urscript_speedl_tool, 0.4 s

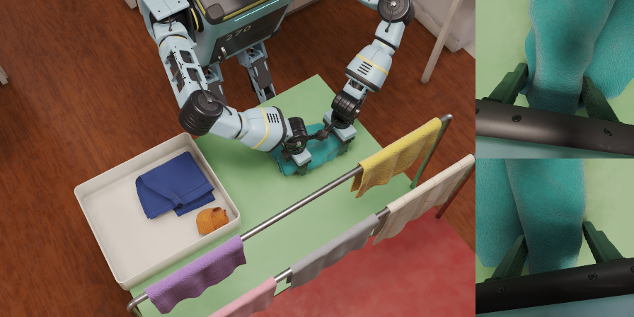R 122 1567 853, 7 100 5, 52 1 -86, 75. L 253 1571 927, -8 100 -6, -51 1 86, 75. Base. Camera 2372, -4 87 49, 100 4 0

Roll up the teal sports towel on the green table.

speedl(in_tool([0.001, 0.000, -0.007, 0.00, 0.00, 0.00]), a=5) # right
rq_move(115) # right
speedl(in_tool([0.001, 0.005, -0.008, 0.00, 0.00, 0.00]), a=5) # left
rq_move(117) # left
set_base([0.000, 0.000, 0.000])
